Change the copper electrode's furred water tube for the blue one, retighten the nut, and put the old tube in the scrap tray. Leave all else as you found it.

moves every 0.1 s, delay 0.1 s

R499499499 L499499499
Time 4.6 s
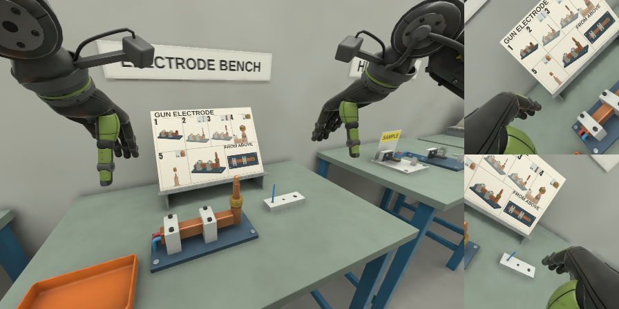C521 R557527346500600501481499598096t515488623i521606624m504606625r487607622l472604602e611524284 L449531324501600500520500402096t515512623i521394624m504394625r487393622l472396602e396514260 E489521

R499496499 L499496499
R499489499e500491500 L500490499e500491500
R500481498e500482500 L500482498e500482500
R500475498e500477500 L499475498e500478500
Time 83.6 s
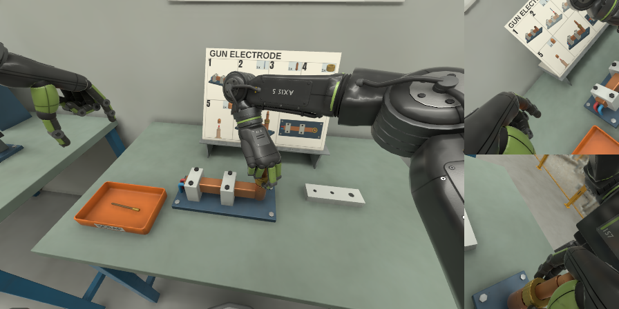C541 R520584326501600501525501403032t515523624i524571625m506570625r490543556l478542551e566526301 L429546324500600500458500409054t515501624i515406626m506457574r490459566l478461559e373545266 E509541

R502499498500556501500
R502499498500547501500
R502499498500535502500t503514497i499494499m500495498
R502499498500520501500t502506499i500497499m500498499
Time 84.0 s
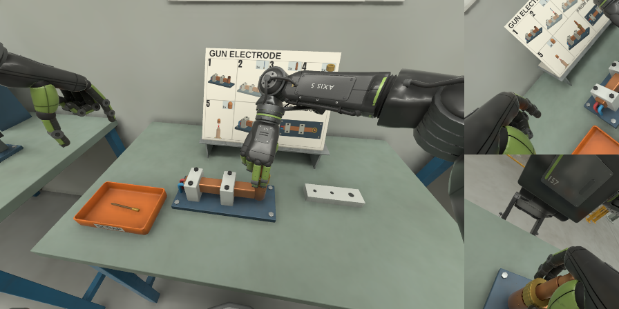C541 R520584326501600501453501412032t514523624i523570625m506570625r490543556l478542551e581525297 L429546324500600500458500409054t515501624i515406626m506457574r490459566l478461559e373545266 E509541

Rt500499500i500501500m500501500
Rt501497500i500503500m500503500
Rt501496500i500505500m500504500
Rt502494500i500506500m500506500r500498504l500498502
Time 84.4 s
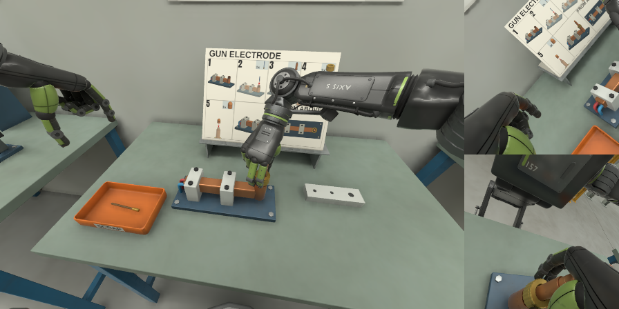C541 R520584326501600500443501418037t514520624i524573625m506572625r490543556l478542551e582525296 L429546324500600500458500409054t515501624i515406626m506457574r490459566l478461559e373545266 E509541

Rr500499503l501498503
Rt501497500r500498507l501498505
Rr500500504l500500504
R500499499r499500504l500500502
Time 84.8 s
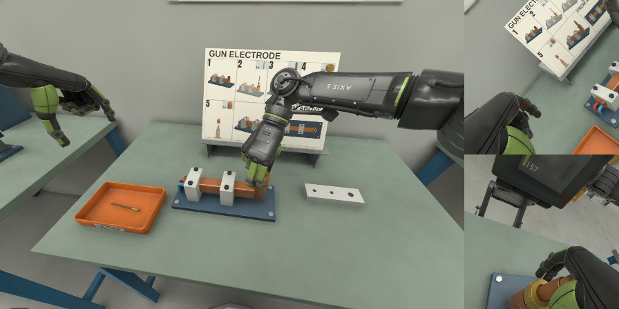C541 R520584326501600501443501418047t515515624i524578625m506577625r490541561l479539555e582525296 L429546324500600500458500409054t515501624i515406626m506457574r490459566l478461559e373545266 E509541

R500499499t500501500r500500502l500500502
R500499500r500500502
Rl500500502
Rr500499501
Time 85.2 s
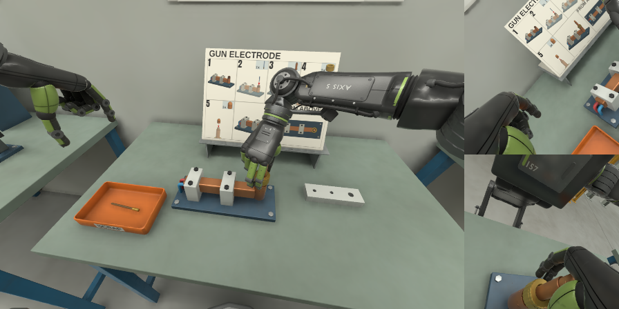C541 R520584326501600501443501418047t515516624i524578625m506577625r490541564l478539558e582525296 L429546324500600500458500409054t515501624i515406626m506457574r490459566l478461559e373545266 E509541

Rr500499501
R501499498500495501500r500499501l501500501
R501499498500485500500
R501499499500472500500
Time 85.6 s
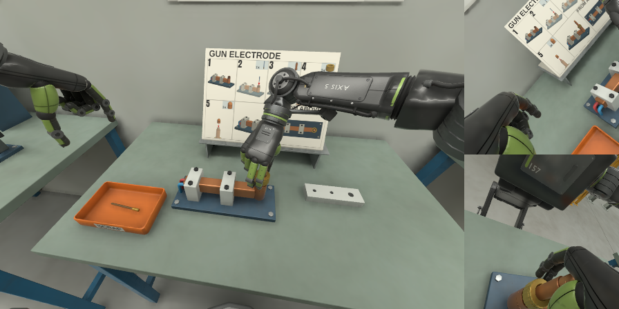C541 R520584326500600501452501412047t515516624i524578625m506577625r490540566l479539559e580526297 L429546324500600500458500409054t515501624i515406626m506457574r490459566l478461559e373545266 E509541

R500499499500458500500
R500500499500448500500
R500499498500444499500e462500506
R501499498500444499500e467492501
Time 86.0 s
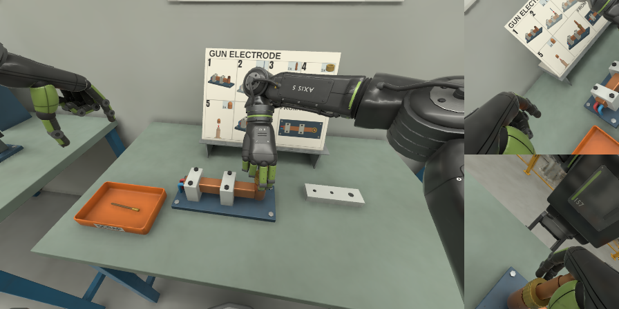C541 R520584326500600500521500402047t515516624i524578625m506578625r490540566l479539560e566528301 L429546324500600500458500409054t515501624i515406626m506457574r490459566l478461559e373545266 E509541

R501498498501444499500e475487497
R501498499500444500500e483485495
R502499499500445499500
R502499499500445499500
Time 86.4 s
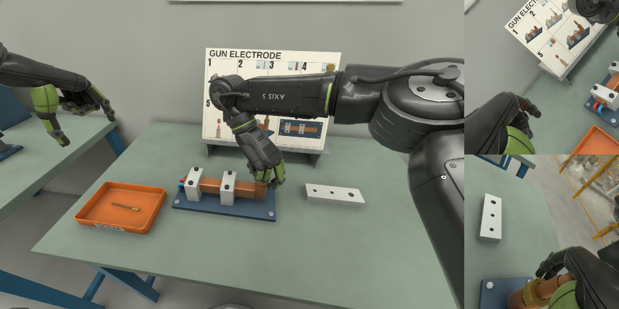C541 R520584326500600501587500450047t515516624i524578625m506578625r490540566l479539560e559522300 L429546324500600500458500409054t515501624i515406626m506457574r490459566l478461559e373545266 E509541

R501499499500445500500e504478489
R501499499500445500500e508471484
R501499498500445500500
R501499498500445500500
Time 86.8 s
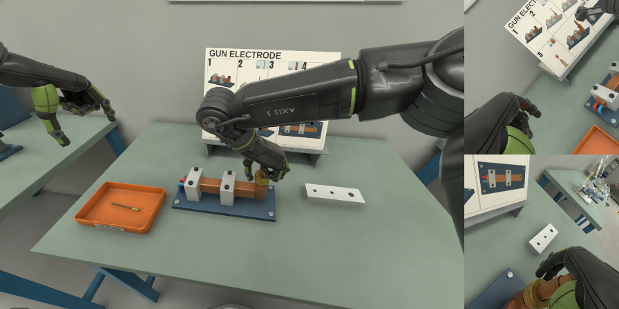C541 R520584326500600501595500531047t515516624i524578625m506578625r490540566l479539560e564513295 L429546324500600500458500409054t515501624i515406626m506457574r490459566l478461559e374545266 E509541

R501499499500445500500
R501499499500445500500
R501499499500445500500
R501499499500445500500t500502500i500499500m500499500
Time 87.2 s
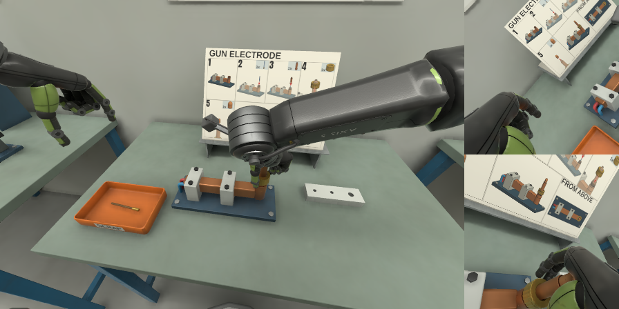C541 R520583326501600501531499595046t515516624i524578625m506577625r490540566l479539560e582513290 L429546324500600500458500409054t515501624i515406626m506457574r490459566l478461559e373545266 E509541

R501500499499445500500t501515498i500494500m500494499r500500499l500500499
R501499499500449501500t500503500i500499500m500499500r499500500l500499500
R501499500500460501500t501517496i499491499m500491498r500500498l500500499
R502499501500473501500t501523493i499488498m500488497r500500497l500500497e520511491
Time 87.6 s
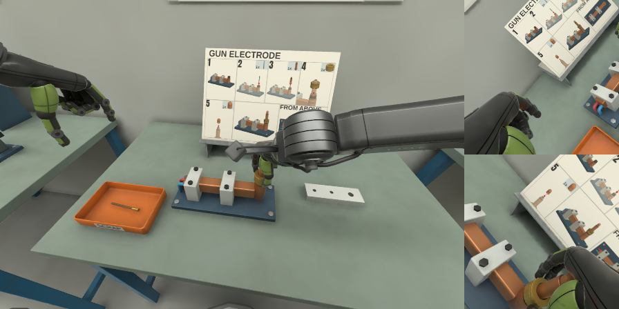C541 R519583326501600501464500593033t517524624i523572625m506572624r490540565l479539559e601521284 L429546324500600500458500409054t515501624i515406626m506457574r490459566l478461559e373545266 E509541

R501499501500488501500t503537485i498481495m499482494l501500497
R501499501500502501500r500500497l501501497
R501499501500516500500t502538484i498481495m499481493r500500497l501501498
R501499501499530500500t502536485i499482495m500482494l500500498
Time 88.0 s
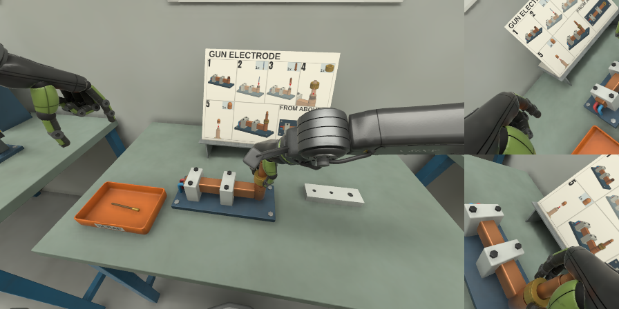C541 R519584326500600501467499594030t517526624i523571625m505571624r490540561l479540555e601521284 L429546324500600500458500409054t515501624i515406626m506457574r490459566l478461559e373545266 E509541

R501499501499544500500t502533488i499484496m500484495r500500497l500500498
R502499501500553500500t501528490i498487497m500486496l500500498e451480517
R502499500501556500500t501523493i498490498m500489497r500501497l500501498
R502499500501557500500t501518495i499493498m500491497l500501498
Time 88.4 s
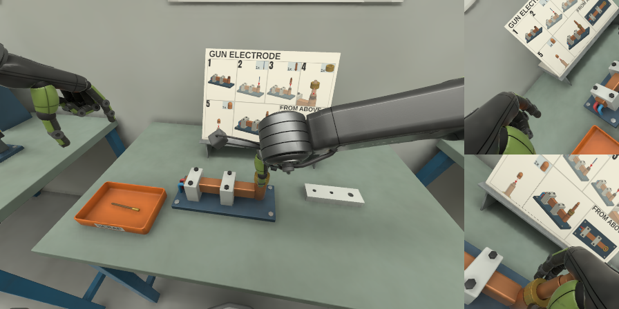C541 R519584326500600500537500593031t516525624i523570625m506571625r490540558l479540553e584514290 L429546324500600500458500409054t515501624i515406626m506457574r490459566l478461559e373545266 E509541

R502499500500557500500t500514497i499494499m500493498
R502499499500557499500t500512497i499496499m500494498r500501499l500501499e455500511
R502499499499556499500t500513497e459500507
R501499498500555500500t501517496i499494499m500493498r499502499
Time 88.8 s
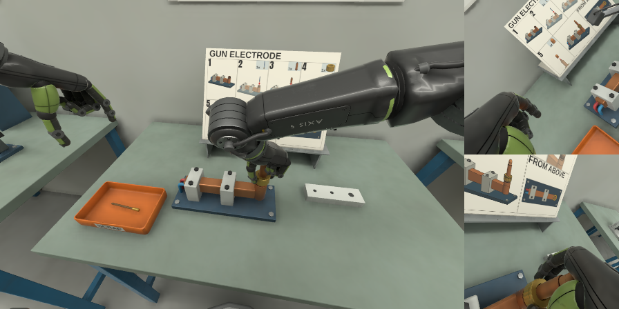C541 R520584326500600500597500523032t515524624i523571625m506571625r490541556l478542551e565513295 L429546324500600500458500409054t515501624i515406626m506457574r490459566l478461559e374545266 E509541

R501499498500555500500t502523494i499491498m500490497e481523514
R501499498500555500500t502525493i499490498m500489497e489530516
R502499498500555500500t501523493e492519509
R501499498500555500500t501522494
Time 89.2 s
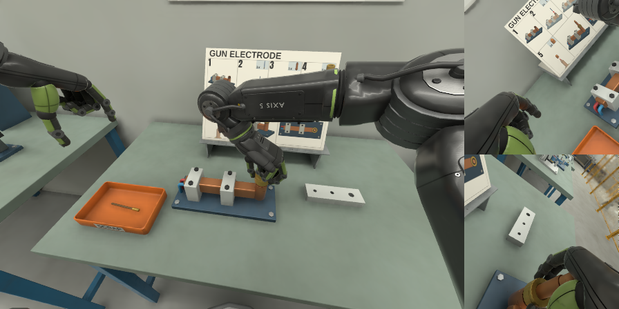C541 R520584326500600500588500452031t516524624i524570625m507571625r490543556l478542551e559522299 L429546324500600500458500409054t515501624i515406626m506457574r490459566l478461559e373545266 E509541

R501499498500555500500t501520494i499492498m499490497
R501499498500555501500t500519495m499491497
R501499498501555501500t500518495i499493498m499492497
R500499498501556501500t500517495
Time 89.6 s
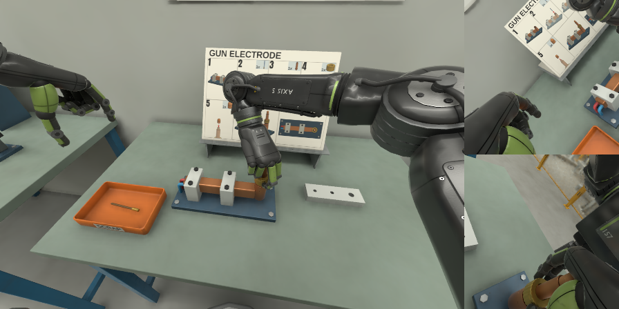C541 R520584326501600501514501401032t516524624i524570625m506571625r490543556l478542551e564526300 L429546324500600500458500409054t515501624i515406626m506457574r490459566l478461559e373545266 E509541

R500499498500556501500
R500499498500552501500t501520494m500491497
R500499498500541501500t501525493i498491498m500490497
R500499499500527500500t501515496i499494499m500494498
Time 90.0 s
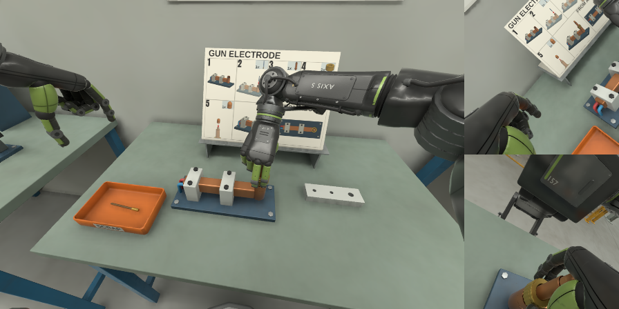C541 R520584326500600500452501412031t516524624i524570625m506571625r490543556l478542551e579525297 L429546324500600500458500409054t515501624i515406626m506457574r490459566l478461559e373545266 E509541

R499498499500512500500t500502500i500499500m500499500
R499499499500498501500t500498500i500502500m500502500
R500499499500484501500t500497500i500504500m500504500
R501499499501471500500t499494500i500507500m500507500r500499501l500499501
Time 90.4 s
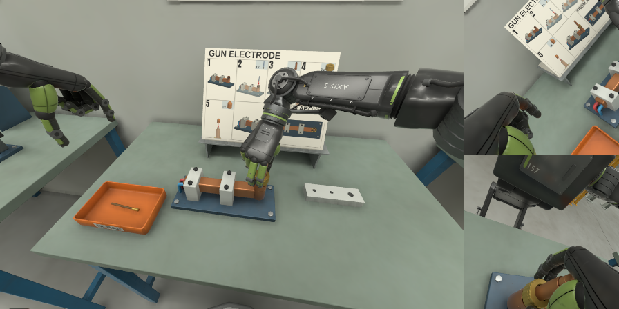C541 R519584326500600500451500413037t517520624i524572625m506573625r490543556l478542551e579525297 L429546324500600500458500409054t515501624i515406626m506457574r490459566l478461559e373545266 E509541

R501499499501457500500t498494500i500505500m500505500r500497503l500500503
R501500499500447500500t499496500r500498506l500499504
R501500499500444499500t499499500i500501500r500499504l501497504
R501499499501443499500r500500503l501498504e468494502
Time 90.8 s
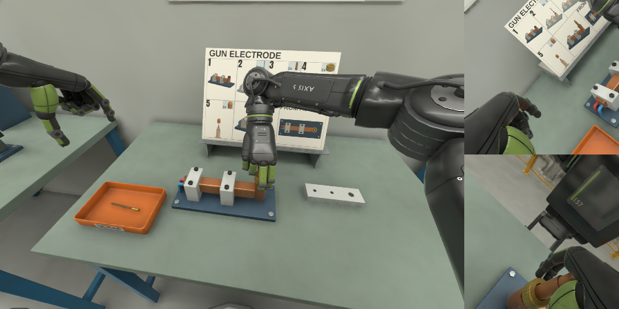C541 R520584326500600501531501405047t515515624i524577625m506578625r490540561l478539556e566528301 L429546324500600500458500409054t515501624i515406626m506457574r490459566l478461559e373545266 E509541

R502498499501444499500r500500502l501499504e475486497
R502498498500444499500r500500502
R502499498499443499500r500500502
R501499499500444499500r500500502
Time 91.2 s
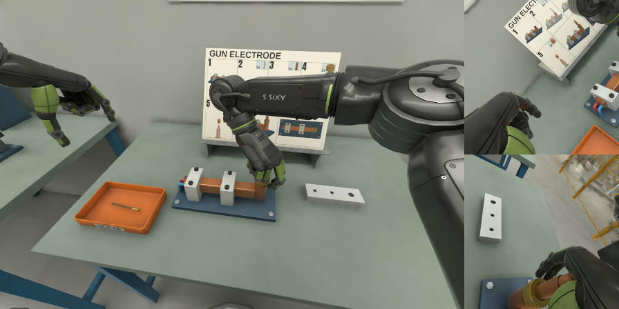C541 R520584326500600500587500451047t515515624i524577625m506578625r490540564l479539559e560523300 L429546324500600500458500409054t515501624i515406626m506457574r490459566l478461559e373545266 E509541

R501499500501445500500r500500502e502474488
R501499499500445500500e506466483
R502498498500446499500
R501499499500445500500
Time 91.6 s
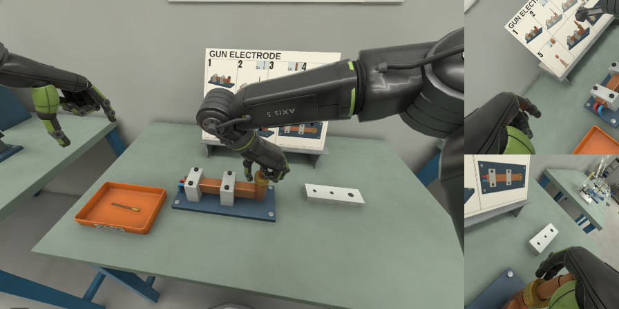C541 R520584326500600501595500531047t515515624i524577625m506578625r490540566l479539559e564513295 L429546324500600500458500409054t515501624i515406626m506457574r490459566l478461559e373545266 E509541

R501499499500445500500
R501499499500445500500
R501499499500445500500
R501500499500445500500t500503500i500499500
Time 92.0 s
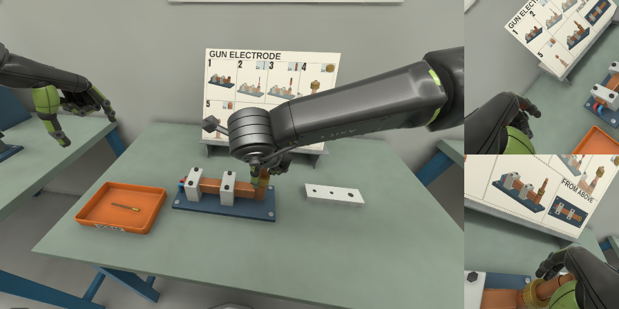C541 R520584326500600500541499591047t515515624i524577625m506578625r490540566l479539559e582513290 L429546324500600500458500409054t515501624i515406626m506457574r490459566l478461559e373545266 E509541

R501500499499445500500t501515498i499494500m500494499r500501499l500500499
R501499499500450501500t500503500i500499500m500499500r500500501l500500501
R501499500500460501500t501517497i499491499m500491499r500500499l500500499
R501499501500473501500t502524493i499488497m500489497r500500497l501500497
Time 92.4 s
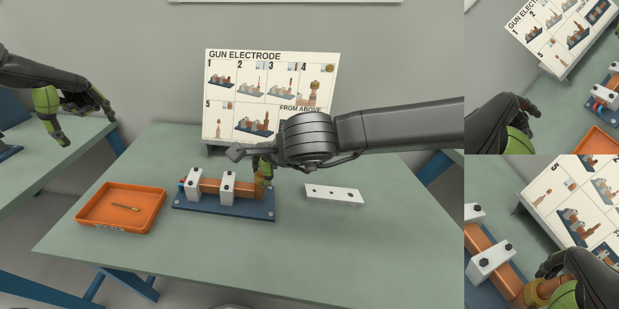C541 R519584326501600501469500595035t516524624i523573625m506574624r490540566l478539559e601521284 L429546324500600500458500409054t515501624i515406626m506457574r490459566l478461559e373545266 E509541

Rt503537485i498480495m499482494l501501497
Rt503537484m499483494r500500497l501501497
R501499501t503538484i498480495m499481494r500500497l501501498
Rt502536485i498482495m500483494l500500498
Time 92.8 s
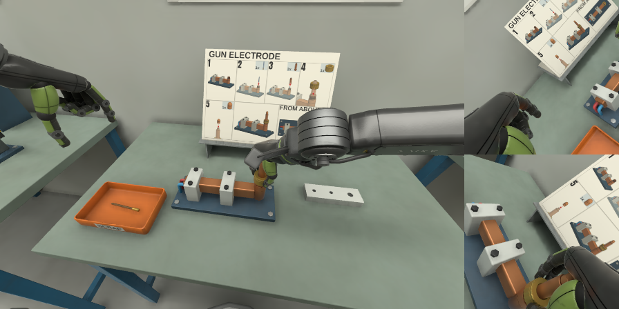C541 R519584326500600501459499591030t517526624i523571625m505571624r490540561l479540555e604523283 L429546324500600500458500409054t515501624i515406626m506457574r490459566l478461559e373545266 E509541

Rt501532488i499484496m501485495r500500497l500500498
Rt500527491i499487497m501488496l500500498
R501500501500505500500t499519495i499491498m501492498r500501497l500501498
R501500500500516500500t499514497i499494499m500494499l500501498
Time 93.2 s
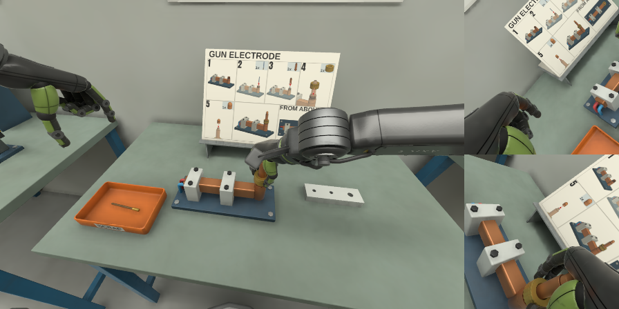C541 R519584326500600501461499592031t516525624i524570625m506571625r490540558l479540553e603523284 L429546324500600500458500409054t515501624i515406626m506457574r490459566l478461559e373545266 E509541

R501500500499529500500t499511497i499496499m500496499e477485509
R501500500499543500500t500510498r500501499l500501499
R502500500500553500500t501511497
R502499500500556500500t502517496i499493499m500492498r500502499e447484517
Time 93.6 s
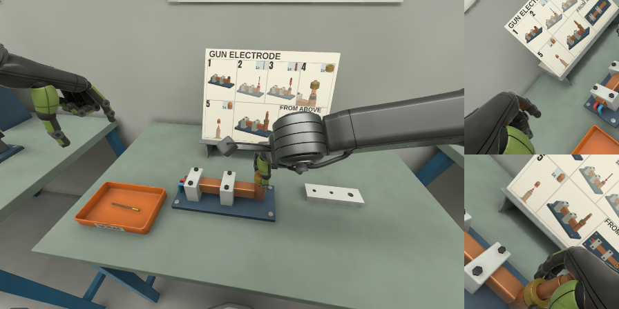C541 R519584326500600500518500598032t514524624i524571625m506572625r490542556l478542551e589516289 L429546324500600500458500409054t515501624i515406626m506457574r490459566l478461559e373545266 E509541

R502499500500556500500t503523493i499490498m500489497
R502499500500556499500t503526492i498489497m500488496
R502499499500556499500t503525492m500489496
R502499499500556500500t502523493i498490498m499490497e460502508
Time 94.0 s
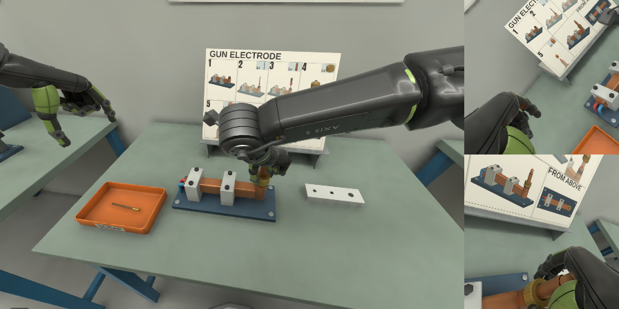C541 R520584326500600500586500552031t515524624i524570625m507571625r490543556l478542551e569514295 L429546324500600500458500409054t515501624i515406626m506457574r490459566l478461559e373545266 E509541

R501499499501555500500i499491498m499491497
R501499498501555500500t502522494e481522513
R502499498500555500500t502520494m500492497e490529515
R502499499499555500500t501519495i498492498
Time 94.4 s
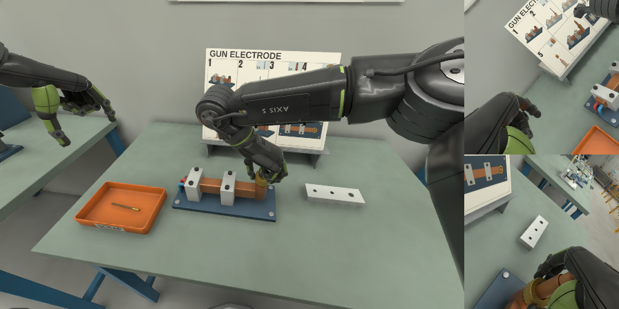C541 R520584326500600501596500471031t516524624i524570625m506571625r490543556l478542551e560521299 L429546324500600500458500409054t515501624i515406626m506457574r490459566l478461559e374545266 E509541

R501499498500555500500t501518495m500493498
R501499498501555500500
R501499498501555501500t501519495
R501499498500555501500t501520494m500492497
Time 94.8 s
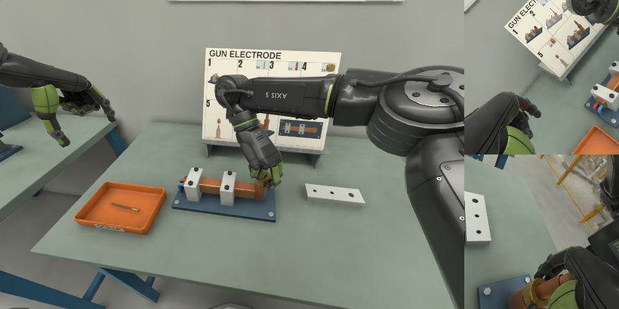C541 R520584326501600501544500410031t516524624i524571625m506571625r490543556l478542551e562526301 L429546324500600500458500409054t515501624i515406626m506457574r490459566l478461559e373545266 E509541

R501499498500555501500
R500499498501556501500t502522494i498491498
R500499498501552501500t502523493i498490498m500491497
R500498498500541501500t502524493
